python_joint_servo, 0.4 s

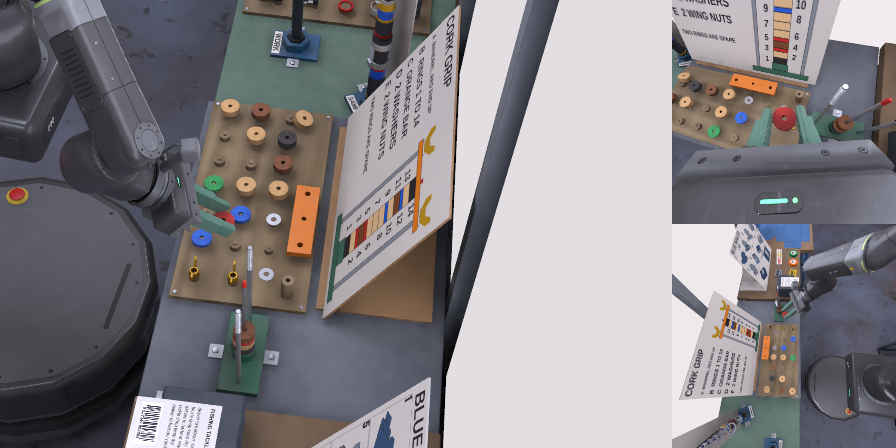R joints 44 42 90 62 48 68, 505 -266 171, 64 29 -71, 41 -91 0, 31. Torso joints 485. Base. Camera 753 -1185 1402, -6 61 -79, 98 18 7
arm.servo_j([0.764, 0.730, 1.573, 1.079, 0.840, 1.192])
arm.gripper.move(0.031)
torso.move(0.485)
base.move(0.000, 0.000, 0.000)

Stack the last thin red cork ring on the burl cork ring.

arm.servo_j([0.812, 0.789, 1.320, 0.950, 0.931, 1.404])
arm.gripper.move(0.026)
